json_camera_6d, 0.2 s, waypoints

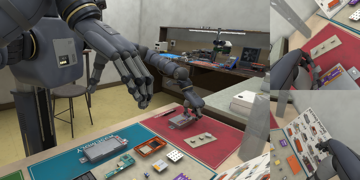R -34 5 348, -4 94 35, 93 16 -32, 96, tips 15 -12 123, 21 106 124, 4 106 125, -13 107 122, -28 104 102. L 272 140 859, -3 94 33, -59 -28 76, 5, tips 18 -32 107, 18 -60 108, 7 -45 65, -10 -42 57, -22 -41 53. Base. Camera 1242, 4 -94 -35
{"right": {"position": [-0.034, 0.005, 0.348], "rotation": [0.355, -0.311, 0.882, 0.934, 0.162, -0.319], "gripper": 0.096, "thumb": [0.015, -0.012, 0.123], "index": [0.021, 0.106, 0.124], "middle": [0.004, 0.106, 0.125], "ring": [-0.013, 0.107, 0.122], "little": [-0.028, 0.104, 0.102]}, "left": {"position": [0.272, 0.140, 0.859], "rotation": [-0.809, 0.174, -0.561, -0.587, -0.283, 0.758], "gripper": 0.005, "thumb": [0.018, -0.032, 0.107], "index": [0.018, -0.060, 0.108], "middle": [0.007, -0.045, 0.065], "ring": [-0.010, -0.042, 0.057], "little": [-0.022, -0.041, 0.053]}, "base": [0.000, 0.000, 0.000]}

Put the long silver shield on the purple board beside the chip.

{"right": {"position": [-0.034, 0.005, 0.348], "rotation": [0.355, -0.311, 0.882, 0.934, 0.162, -0.319], "gripper": 0.096, "thumb": [0.015, -0.012, 0.123], "index": [0.021, 0.106, 0.124], "middle": [0.004, 0.106, 0.125], "ring": [-0.013, 0.107, 0.122], "little": [-0.028, 0.104, 0.102]}, "left": {"position": [0.280, 0.128, 0.897], "rotation": [-0.785, 0.185, -0.591, -0.619, -0.277, 0.735], "gripper": 0.000, "thumb": [0.018, -0.035, 0.105], "index": [0.019, -0.058, 0.106], "middle": [0.007, -0.045, 0.065], "ring": [-0.010, -0.042, 0.057], "little": [-0.021, -0.041, 0.052]}, "base": [0.000, 0.000, 0.000]}
